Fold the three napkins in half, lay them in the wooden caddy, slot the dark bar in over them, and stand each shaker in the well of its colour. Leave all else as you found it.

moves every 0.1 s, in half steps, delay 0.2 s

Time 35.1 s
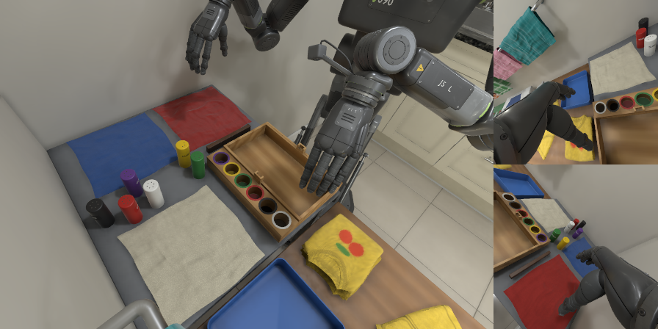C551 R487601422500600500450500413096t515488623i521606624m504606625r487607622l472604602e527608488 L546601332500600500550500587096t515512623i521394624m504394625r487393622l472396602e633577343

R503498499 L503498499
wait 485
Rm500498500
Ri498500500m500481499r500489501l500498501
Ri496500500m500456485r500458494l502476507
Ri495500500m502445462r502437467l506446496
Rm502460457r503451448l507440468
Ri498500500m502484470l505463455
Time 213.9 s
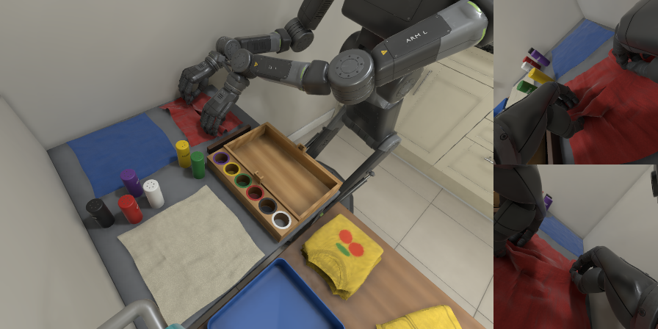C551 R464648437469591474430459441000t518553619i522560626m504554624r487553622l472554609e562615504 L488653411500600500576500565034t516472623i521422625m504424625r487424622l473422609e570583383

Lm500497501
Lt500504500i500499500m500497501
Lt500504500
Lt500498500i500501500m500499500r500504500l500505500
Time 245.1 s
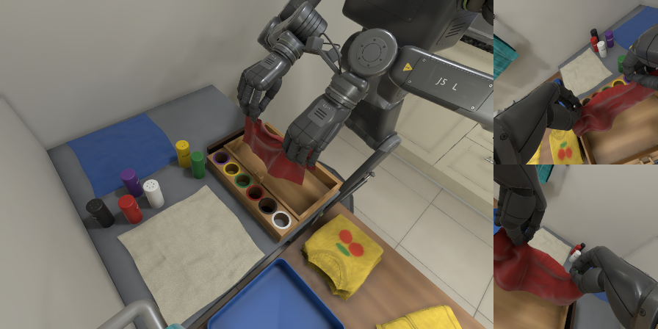C551 R517604371486597479426475437000t518553619i523560626m504554624r487553622l472554609e535601466 L538604344506599515575486565000t518451620i523439626m504444624r488446622l473445609e622553312

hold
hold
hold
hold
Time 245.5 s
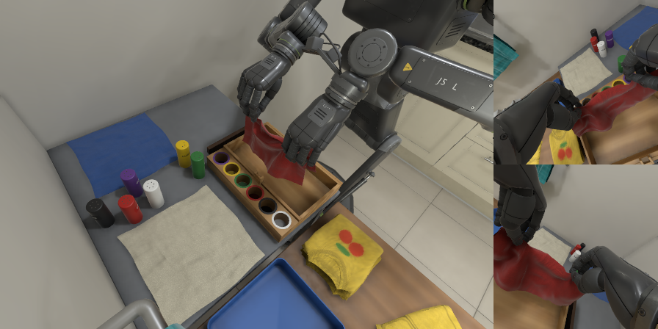C551 R517604371486597479426475437000t518553619i523560626m504554624r487553622l472554609e535601466 L538604344506599515575486565000t518451620i523439626m504444624r488446622l473445609e622553312

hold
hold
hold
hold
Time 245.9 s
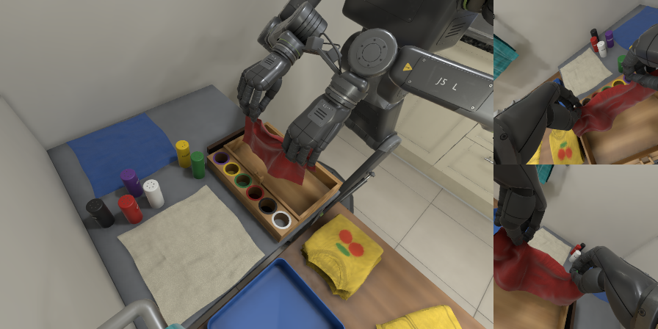C551 R517604371486597479426475437000t518553619i523560626m504554624r487553622l472554609e535601466 L538604344506599515575486565000t518451620i523439626m504444624r488446622l473445609e622553312

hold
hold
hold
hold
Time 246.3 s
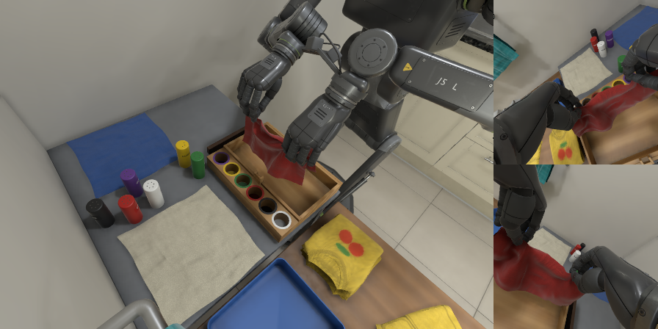C551 R517604371486597479426475437000t518553619i523560626m504554624r487553622l472554609e535601466 L538604344506599515575486565000t518451620i523439626m504444624r488446622l473445609e622553312

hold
R497498498 L496498500
R493498493 L492498495
R490500489 L489498491
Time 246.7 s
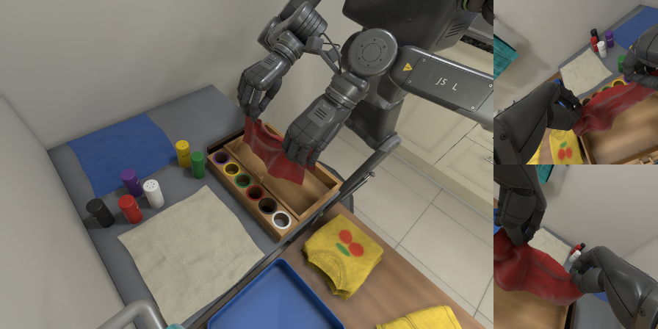C551 R517604371486597479426475437000t518553619i523560626m504554624r487553622l472554609e535601466 L538604344506599514575486565000t518451620i523439626m504444624r488446622l473445609e622553312

R488500490 L489498488498500499500
R488500490 L487500487
R487502487501500498500 L485502486
R486504484 L486504484
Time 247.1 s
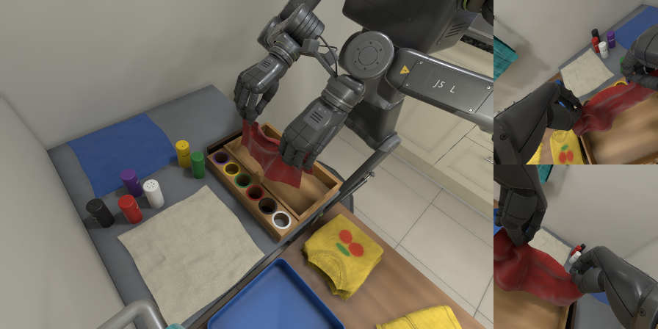C551 R514604368486597479426476437000t518553619i523560626m504554624r487553622l472554609e534600465 L536604341507599514575486565000t518451620i523439626m504444624r488446622l473445609e621553312

R485506483 L485504483497500501500
R485508486 L485506483
R485508486 L484508485
R484510485 L484512485
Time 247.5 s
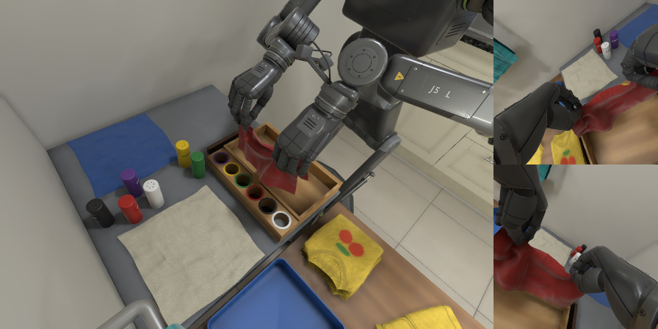C551 R511606365487597480426477437000t518553619i523560626m504554624r487553622l472554609e534599462 L533606337507599513575486565000t518451620i523439626m504444624r488446622l473445609e620553312

R484512485 L484512485
R486516484 L485516483
R486520484 L485520483
R485526486 L485526486e491504504
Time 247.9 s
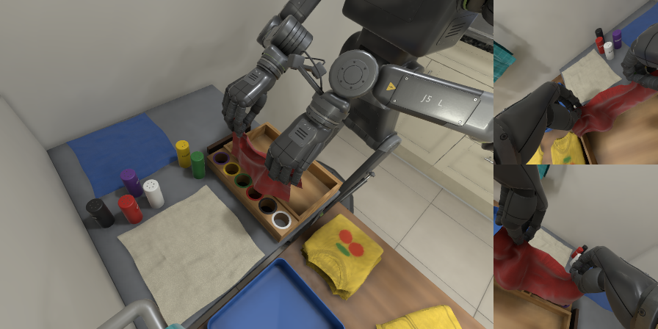C551 R508609361487597480426477437000t518553619i523560626m504554624r487553622l472554609e534598460 L529608334507599513575486565000t518451620i523439626m504444624r488446622l473445609e618554313

R485530486500500500500 L487530487
R489534491 L489534491
R493536496e502502501 L493536496
R501538503500500500500 L502538501
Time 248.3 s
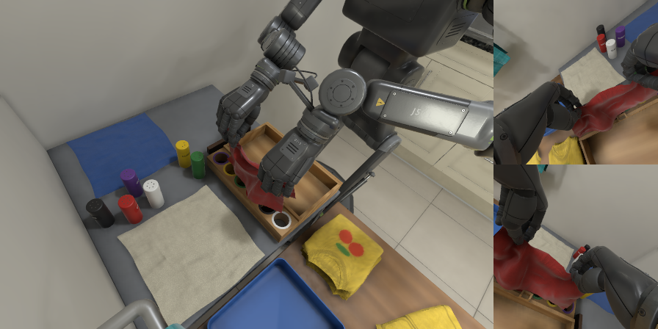C551 R505614358487597480426477437000t518553619i523560626m504554624r487553622l472554609e534598459 L526614330507599513575486565000t518451620i523439626m504444624r488446622l473445609e617555314

R506538509 L509538508
R513538513 L515536514
R518534516 L519530519
R523526520500500500500 L522526521
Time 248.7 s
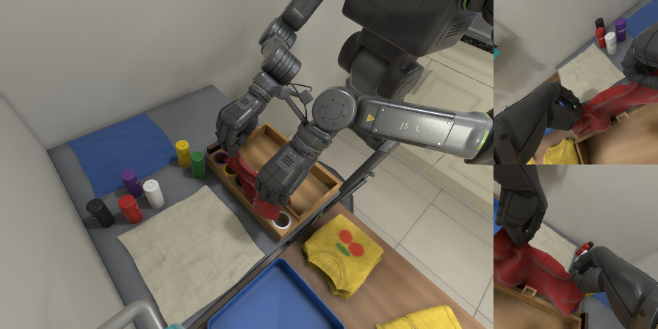C551 R505622358487597480426477437000t518553619i523560626m504554624r487553622l472554609e535599460 L527622330507599513575486565000t518451620i523439626m504444624r488446622l473445609e617559315

R525520523 L527522524
R528516527 L530518527
R531516529 L534516529
R533516530 L533516530
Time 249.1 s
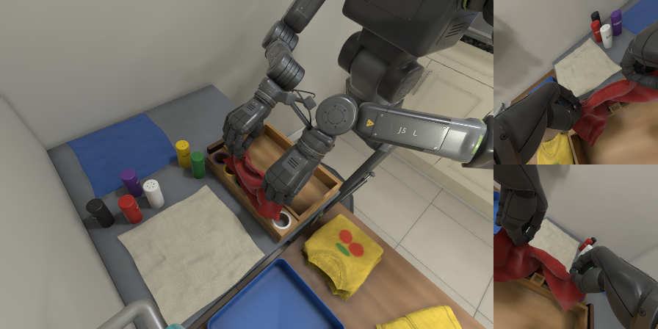C551 R510628361487597480426477437000t518553619i523560626m504554624r487553622l472554609e538603464 L531628334506599513575487565000t518451620i523439626m504444624r488446622l473445609e619562315

R534516529501500498500 L533516530
R530518527e509512523 L531516529e513502499
R529516526 L529516528501502498500
R528516527 L528514527
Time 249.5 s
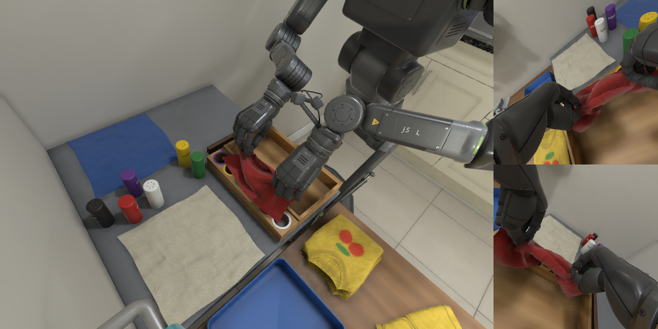C551 R516632367487597481426478437000t518553619i523560626m504554624r487553622l472554609e542607469 L538632340506599513575487565000t518451620i523439626m504444624r488446622l473445609e623564315

R529516526502500501500 L529516526
R527518524 L529516526
R524518522 L527518524
R524518522 L524518522
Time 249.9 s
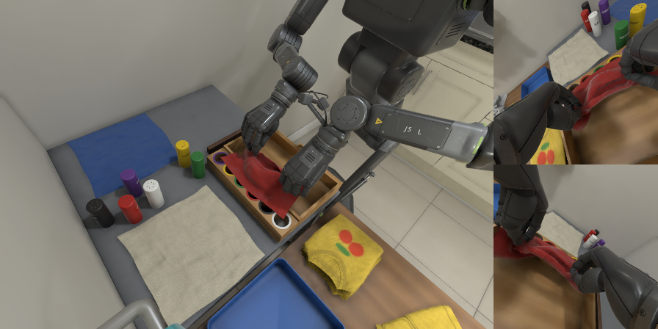C551 R522635372487597481426478437000t518553619i523560626m504554624r487553622l472554609e544609474 L543635345507599513576486564000t518451620i523439626m504444624r488446622l473445609e625565315

R522518521 L524518522
R522518521501500498500 L522518521
R519518519 L520520520
R518518516 L519518519
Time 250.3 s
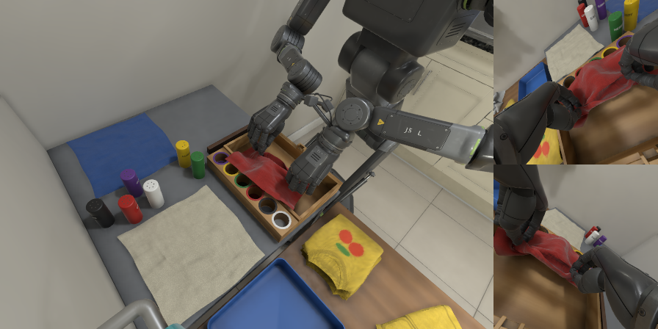C551 R526639375487597482426478437000t518553619i523560626m504554624r487553622l472554609e548611478 L548639349507599513576486564000t518451620i523439626m504444624r488446622l473445609e627568315

R516518515 L517516518
R516518515 L515516517
R515516514 L515516514
R513514513e502502511 L515516514
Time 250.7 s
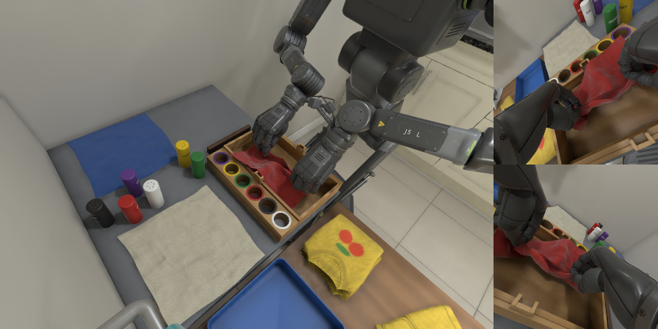C551 R530643379487598482426479437000t518553619i523560626m504554624r487553622l472554609e550613481 L552643352507599513576486564000t518451620i523439626m504444624r488446622l473445609e629570316

R511514512 L513514513
R510512511 L511512512
R508512510 L510510511
R506510509 L508510510
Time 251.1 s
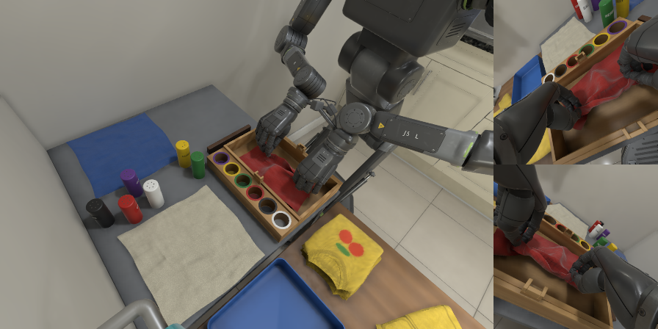C551 R532646381487598482426479437000t518553619i523560626m504554624r487553622l472554609e552613484 L555646354507599513576486564000t518451620i523439626m504444624r488446622l473445609e630572317

R506508509501500498500 L506508509
R504504505
hold
hold
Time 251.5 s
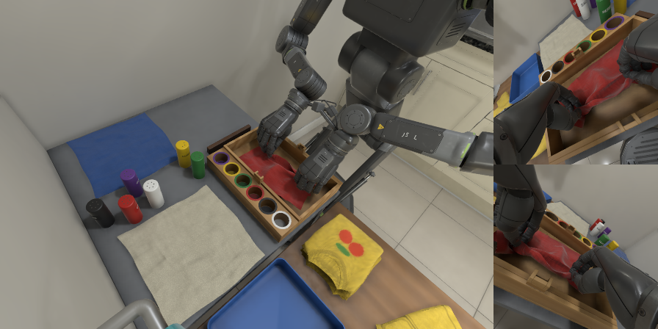C551 R534649382488598482425479437000t518553619i523560626m504554624r487553622l472554609e553614486 L556649356507599513576486564000t518451620i523439626m504444624r488446622l473445609e631574318

hold
hold
L500500500
R499500502
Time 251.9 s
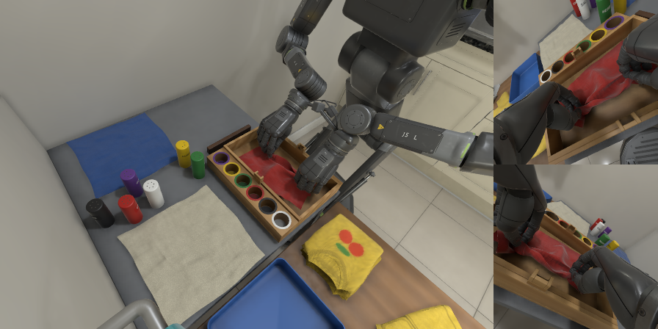C551 R534649382488598483425480437000t518553619i523560626m504554624r487553622l472554609e553614485 L556649356507599513576486564000t518451620i523439626m504444624r488446622l473445609e631574318

L499500502
hold
hold
hold
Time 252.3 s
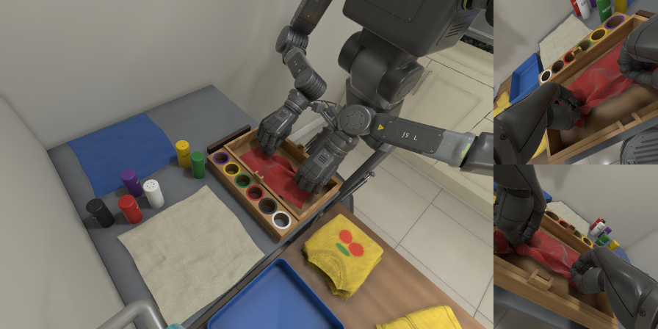C551 R534649382488598483425480437000t518553619i523560626m504554624r487553622l472554609e553614485 L556649356507599513576486564000t518451620i523439626m504444624r488446622l473445609e631574318

hold
hold
hold
hold
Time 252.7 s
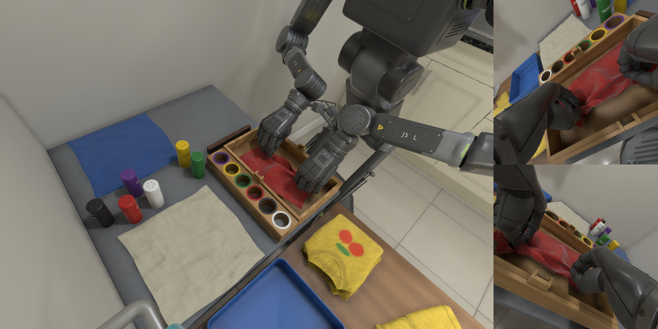C551 R534649382488598483425480437000t518553619i523560626m504554624r487553622l472554609e553614485 L556649356507599513576486564000t518451620i523439626m504444624r488446622l473445609e631574318

hold
hold
hold
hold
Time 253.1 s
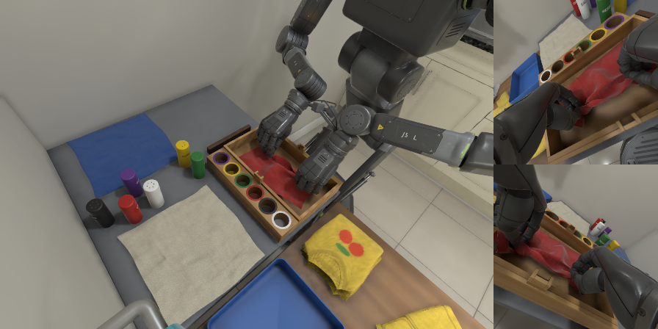C551 R534649382488598483425480437000t518553619i523560626m504554624r487553622l472554609e553614485 L556649356507599513576486564000t518451620i523439626m504444624r488446622l473445609e631574318

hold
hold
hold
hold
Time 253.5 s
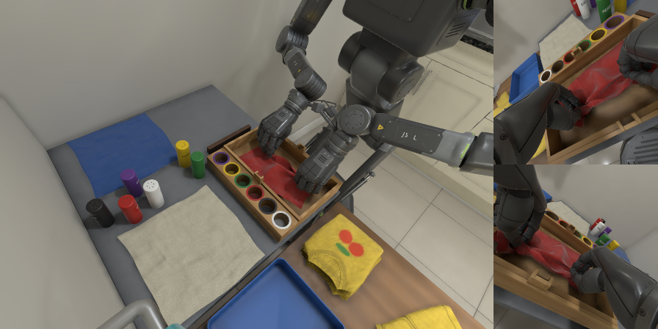C551 R534649382488598483425480437000t518553619i523560626m504554624r487553622l472554609e553614485 L556649356507599513576486564000t518451620i523439626m504444624r488446622l473445609e631574318

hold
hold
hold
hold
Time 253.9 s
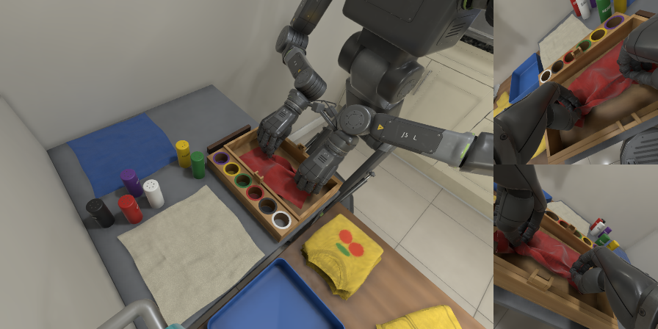C551 R534649382488598483425480437000t518553619i523560626m504554624r487553622l472554609e553614485 L556649356507599513576486564000t518451620i523439626m504444624r488446622l473445609e631574318

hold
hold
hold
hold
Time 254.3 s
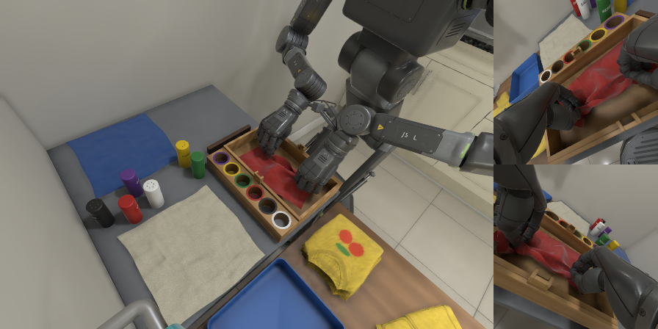C551 R534649382488598483425480437000t518553619i523560626m504554624r487553622l472554609e553614485 L556649356507599513576486564000t518451620i523439626m504444624r488446622l473445609e631574318

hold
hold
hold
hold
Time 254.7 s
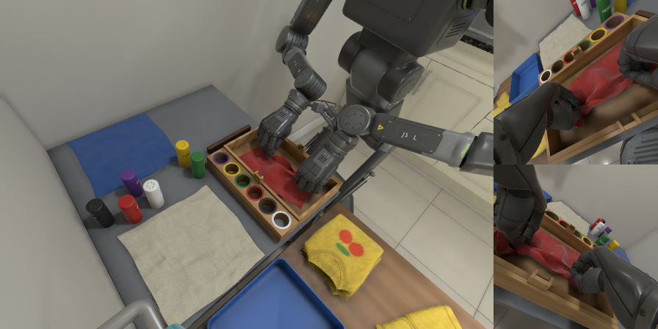C551 R534649382488598483425480437000t518553619i523560626m504554624r487553622l472554609e553614485 L556649356507599513576486564000t518451620i523439626m504444624r488446622l473445609e631574318

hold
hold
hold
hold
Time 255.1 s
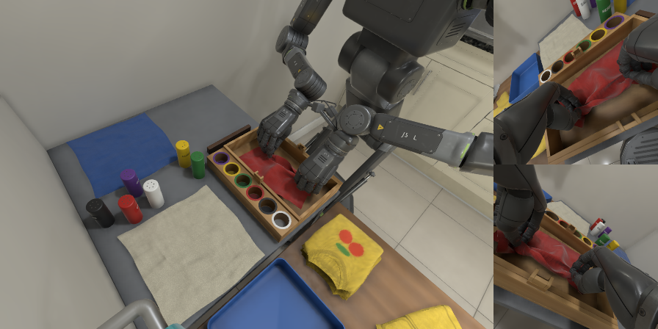C551 R534649382488598483425480437000t518553619i523560626m504554624r487553622l472554609e553614485 L556649356507599513576486564000t518451620i523439626m504444624r488446622l473445609e631574318

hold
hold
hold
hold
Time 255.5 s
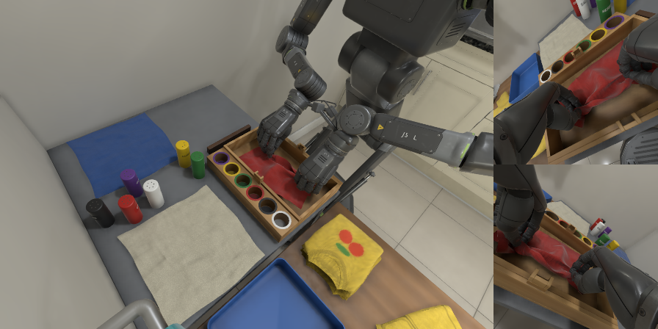C551 R534649382488598483425480437000t518553619i523560626m504554624r487553622l472554609e553614485 L556649356507599513576486564000t518451620i523439626m504444624r488446622l473445609e631574318

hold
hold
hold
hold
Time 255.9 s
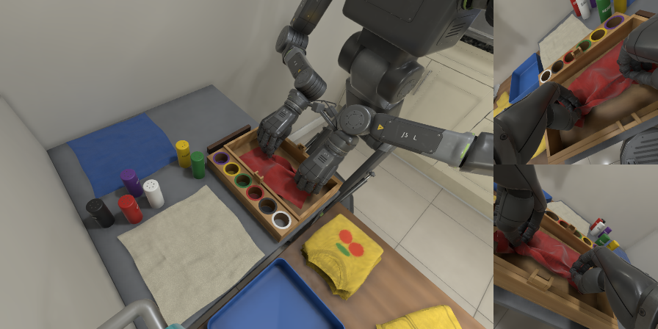C551 R534649382488598483425480437000t518553619i523560626m504554624r487553622l472554609e553614485 L556649356507599513576486564000t518451620i523439626m504444624r488446622l473445609e631574318

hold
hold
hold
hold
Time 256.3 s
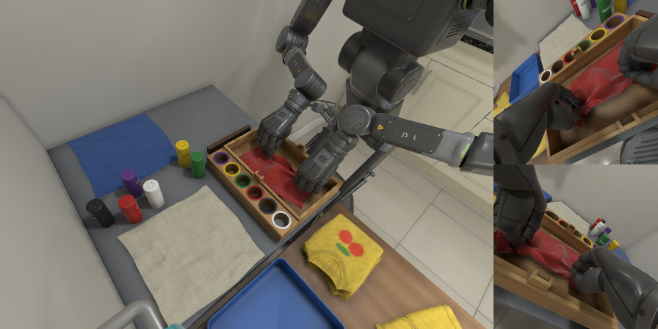C551 R534649382488598483425480437000t518553619i523560626m504554624r487553622l472554609e553614485 L556649356507599513576486564000t518451620i523439626m504444624r488446622l473445609e631574318

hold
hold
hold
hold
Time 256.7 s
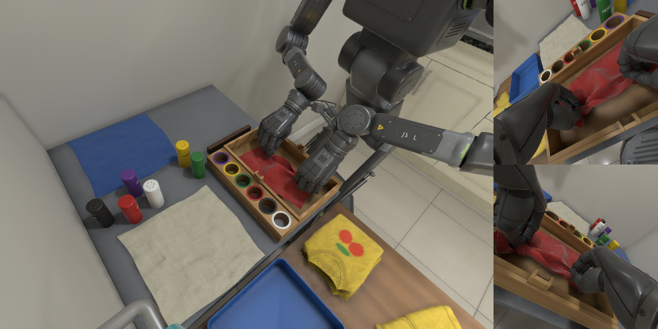C551 R534649382488598483425480437000t518553619i523560626m504554624r487553622l472554609e553614485 L556649356507599513576486564000t518451620i523439626m504444624r488446622l473445609e631574318

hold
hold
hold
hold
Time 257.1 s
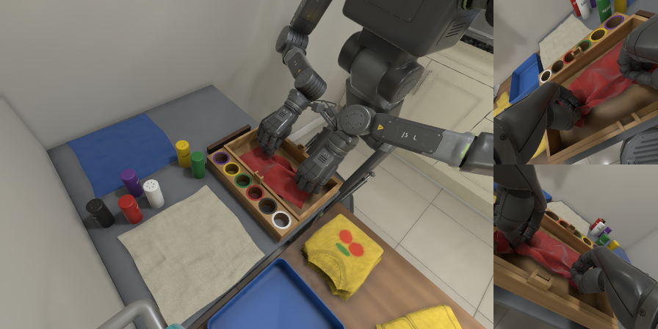C551 R534649382488598483425480437000t518553619i523560626m504554624r487553622l472554609e553614485 L556649356507599513576486564000t518451620i523439626m504444624r488446622l473445609e631574318

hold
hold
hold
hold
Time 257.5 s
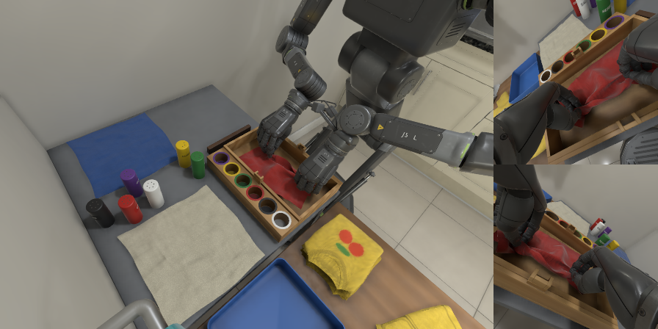C551 R534649382488598483425480437000t518553619i523560626m504554624r487553622l472554609e553614485 L556649356507599513576486564000t518451620i523439626m504444624r488446622l473445609e631574318

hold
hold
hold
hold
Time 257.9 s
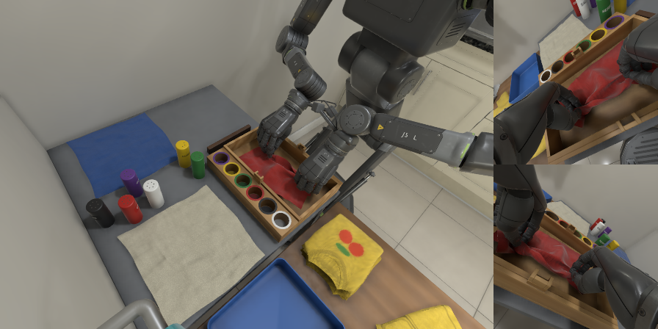C551 R534649382488598483425480437000t518553619i523560626m504554624r487553622l472554609e553614485 L556649356507599513576486564000t518451620i523439626m504444624r488446622l473445609e631574318

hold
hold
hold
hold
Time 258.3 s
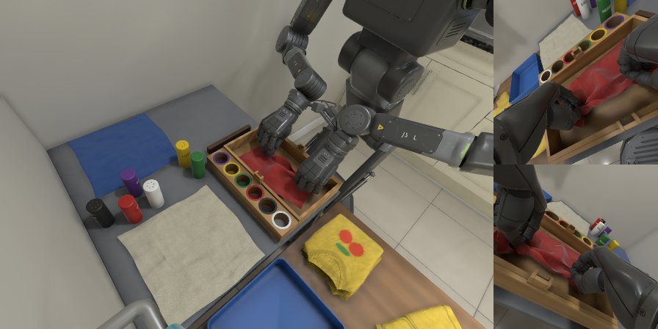C551 R534649382488598483425480437000t518553619i523560626m504554624r487553622l472554609e553614485 L556649356507599513576486564000t518451620i523439626m504444624r488446622l473445609e631574318

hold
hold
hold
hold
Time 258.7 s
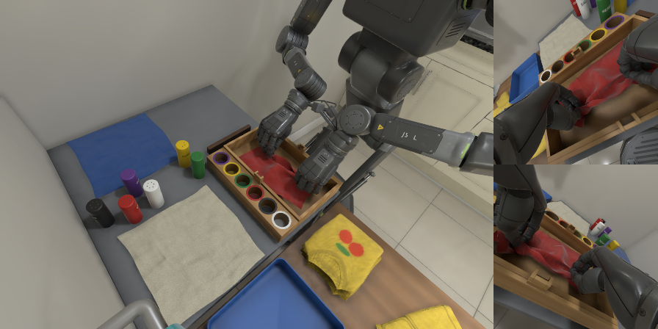C551 R534649382488598483425480437000t518553619i523560626m504554624r487553622l472554609e553614485 L556649356507599513576486564000t518451620i523439626m504444624r488446622l473445609e631574318

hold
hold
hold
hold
